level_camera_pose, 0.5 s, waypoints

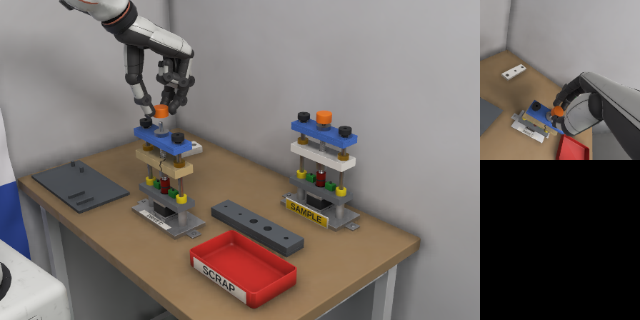R -164 394 1100, 0 100 0, 74 0 67, 22, tips 22 46 176, 34 89 178, 8 89 178, -15 61 80, -31 59 72. Base. Camera 651, 0 42 91, 100 1 0
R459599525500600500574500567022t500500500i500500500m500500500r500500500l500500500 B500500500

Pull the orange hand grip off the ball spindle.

R470603542500600499590500544008t502527491i497486495m500486495r500501500l501500500
